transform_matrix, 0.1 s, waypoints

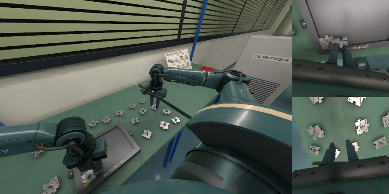R 402 -382 112, 1 0 -100, 97 24 0, 28. L 328 -6 70, 0 0 -100, -38 -92 0, 13. Base. Camera 96 -56 496, 62 -52 -59, -64 -77 0
right matrix: -0.238 0.971 0.006 0.402 0.971 0.238 -0.004 -0.382 -0.006 0.005 -1.000 0.112; gripper: 0.028
left matrix: 0.924 -0.382 -0.003 0.328 -0.382 -0.924 0.005 -0.006 -0.004 -0.004 -1.000 0.070; gripper: 0.013
base: 0.000 0.000 0.000

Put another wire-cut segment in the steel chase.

left matrix: 0.921 -0.390 -0.002 0.328 -0.390 -0.921 0.004 -0.006 -0.003 -0.003 -1.000 0.060; gripper: 0.000
base: -0.001 0.000 0.000
